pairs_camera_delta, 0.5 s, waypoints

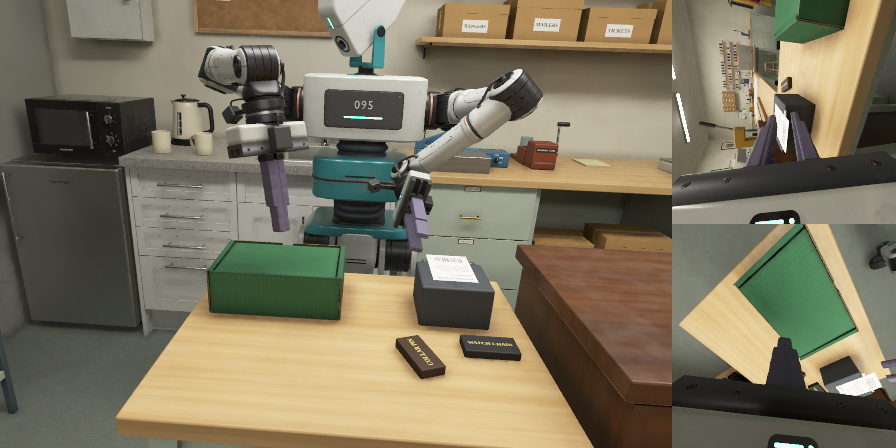R -93 0 778, 13 98 15, 75 -19 64, 0. L 165 31 921, -3 58 -81, -23 79 57, 24. Base. Camera 417, 3 -95 -32

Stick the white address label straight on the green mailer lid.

R: position x=+0 y=+0 z=+0 | L: position x=+53 y=+10 z=+14 rotation rx=-5.2 ry=+9.3 rz=-8.7 | base forward=+0 left=+0 turn_left=+0.0
